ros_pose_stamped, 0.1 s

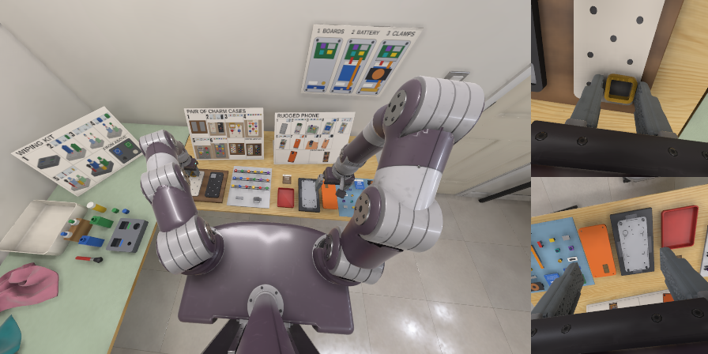R 337 -241 1050, 0 0 -100, 0 100 0, 94. L 487 442 840, 1 0 -100, 1 100 0, 40. Base. Camera 9 5 1708, 48 3 -88, 6 -100 0
right_pose: {position: {x: 0.3368, y: -0.2407, z: 1.0498}, orientation: {x: 0.000, y: -1.000, z: 0.000, w: 0.002}}
right_gripper: {position: 0.0940}
left_pose: {position: {x: 0.4871, y: 0.4417, z: 0.8397}, orientation: {x: 0.007, y: 1.000, z: 0.002, w: 0.005}}
left_gripper: {position: 0.0397}
base: {forward: 0.0000, left: 0.0000, turn_left: 0.000}

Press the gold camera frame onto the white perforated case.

right_pose: {position: {x: 0.3359, y: -0.2408, z: 1.0502}, orientation: {x: 0.000, y: -1.000, z: 0.000, w: 0.001}}
left_pose: {position: {x: 0.4862, y: 0.4407, z: 0.8464}, orientation: {x: 0.005, y: 1.000, z: 0.001, w: 0.005}}
left_gripper: {position: 0.0488}
base: {forward: -0.0001, left: 0.0000, turn_left: 0.000}
